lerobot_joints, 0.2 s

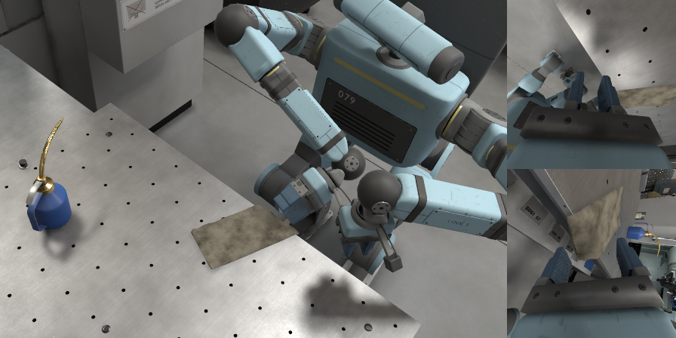R joints 122 0 -113 104 -117 94 33, 571 43 896, 83 -30 -47, 44 -16 88, 75. L joints 116 39 -97 92 111 -99 -78, 602 223 976, 0 0 -100, 74 -67 0, 26. Torso joints 17. Camera 1237 358 1864, -55 -35 -76, -63 77 10
{"right_j1.pos": 121.7, "right_j2.pos": 0.1, "right_j3.pos": -113.0, "right_j4.pos": 103.9, "right_j5.pos": -117.3, "right_j6.pos": 93.5, "right_j7.pos": 33.0, "right_grip.pos": 80, "left_j1.pos": 116.4, "left_j2.pos": 38.5, "left_j3.pos": -97.1, "left_j4.pos": 92.5, "left_j5.pos": 110.9, "left_j6.pos": -98.7, "left_j7.pos": -78.2, "left_grip.pos": 27, "t1.pos": 17.4}

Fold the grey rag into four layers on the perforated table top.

{"right_j1.pos": 120.5, "right_j2.pos": 0.7, "right_j3.pos": -114.5, "right_j4.pos": 102.3, "right_j5.pos": -118.8, "right_j6.pos": 92.1, "right_j7.pos": 32.3, "right_grip.pos": 80, "left_j1.pos": 116.4, "left_j2.pos": 38.5, "left_j3.pos": -97.1, "left_j4.pos": 92.4, "left_j5.pos": 110.9, "left_j6.pos": -98.7, "left_j7.pos": -78.2, "left_grip.pos": 27, "t1.pos": 17.4}
